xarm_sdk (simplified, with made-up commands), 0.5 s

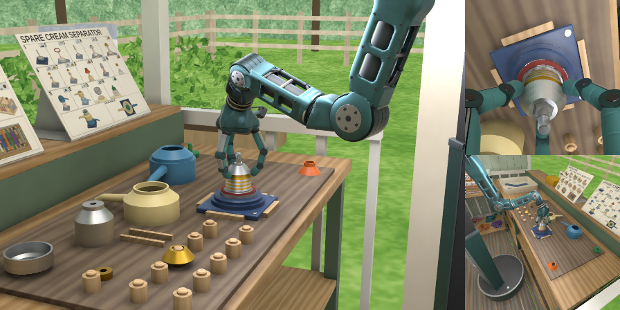R 335 -321 105, -1 0 -100, -20 98 1, 55, tips 0 -35 152, 31 18 153, -32 18 152. Base. Camera 546 991 491, -14 -96 -26, -99 15 0
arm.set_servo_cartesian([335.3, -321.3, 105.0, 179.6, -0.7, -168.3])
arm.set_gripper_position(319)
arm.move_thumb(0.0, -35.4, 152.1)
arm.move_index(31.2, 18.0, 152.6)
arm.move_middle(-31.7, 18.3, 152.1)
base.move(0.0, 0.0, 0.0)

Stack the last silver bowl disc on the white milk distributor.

arm.set_servo_cartesian([335.3, -321.4, 97.7, 179.7, -0.6, -168.3])
arm.set_gripper_position(351)
arm.move_thumb(0.0, -38.7, 152.3)
arm.move_index(34.1, 19.5, 152.3)
arm.move_middle(-35.0, 19.5, 152.2)
